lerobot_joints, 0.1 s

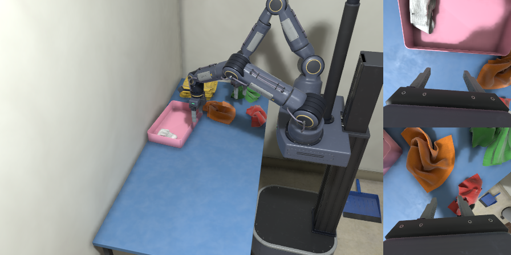R joints -10 36 -19 117 -20 28 53, 401 -227 152, 0 0 -100, -64 -77 0, 51. L joints -16 71 7 60 -31 60 30, 588 -2 135, 0 0 -100, -11 -99 0, 82. Torso joints 593. Base. Camera 184 1401 1159, 24 -76 -60, -96 -27 -3
{"right_j1.pos": -10.4, "right_j2.pos": 36.1, "right_j3.pos": -18.5, "right_j4.pos": 117.3, "right_j5.pos": -19.7, "right_j6.pos": 27.8, "right_j7.pos": 52.6, "right_grip.pos": 46, "left_j1.pos": -15.8, "left_j2.pos": 71.0, "left_j3.pos": 7.4, "left_j4.pos": 59.8, "left_j5.pos": -30.7, "left_j6.pos": 59.9, "left_j7.pos": 30.5, "left_grip.pos": 74, "t1.pos": 592.6, "forward.pos": 0.0, "left.pos": 0.0, "turn_left.pos": 0.0}

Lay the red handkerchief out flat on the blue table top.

{"right_j1.pos": -10.3, "right_j2.pos": 35.9, "right_j3.pos": -18.7, "right_j4.pos": 117.6, "right_j5.pos": -19.6, "right_j6.pos": 27.7, "right_j7.pos": 52.8, "right_grip.pos": 46, "left_j1.pos": -15.9, "left_j2.pos": 70.5, "left_j3.pos": 7.5, "left_j4.pos": 60.8, "left_j5.pos": -30.8, "left_j6.pos": 59.6, "left_j7.pos": 30.3, "left_grip.pos": 74, "t1.pos": 592.7, "forward.pos": 0.0, "left.pos": 0.0, "turn_left.pos": 0.0}
